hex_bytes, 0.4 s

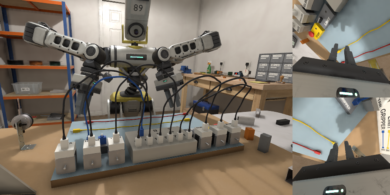R -224 174 516, -19 94 -28, -25 -32 -92, 22. L 127 168 630, 32 94 -10, -74 31 59, 22. Base. Camera 285, 1 22 97, 100 -3 0

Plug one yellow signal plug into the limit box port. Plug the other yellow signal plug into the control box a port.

7527A77EB8425E1506CD65EE7938847BB5E6AF8CD5800800800
